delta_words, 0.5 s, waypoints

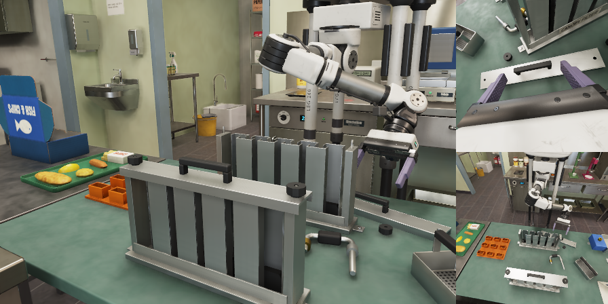R 341 305 837, -54 67 -51, -67 3 74, 110. Base. Camera 387, -1 27 96, 100 3 0

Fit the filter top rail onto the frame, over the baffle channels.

R left 19 down 46 near 22 B500500500
